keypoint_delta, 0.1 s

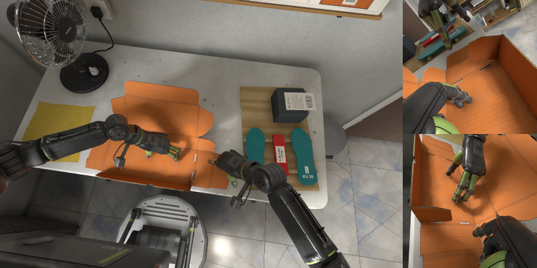R 79 741 134, -6 100 -8, -72 1 70, 72, tips 15 -13 123, 15 106 124, 6 43 75, -10 40 66, -22 39 60. L -137 794 204, 4 99 -13, -100 4 3, 95, tips 12 10 123, 24 -99 125, 5 -101 124, -10 -41 63, -22 -39 57. Base. Camera 809, 1 94 35, 100 -1 0

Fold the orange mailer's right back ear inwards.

R520500554476496484495499490t500500500i500501500m500500499r500500500l500500500 L497515497512498494482501495t503495502i500499500m501501501r500500500l501500500 B500500500
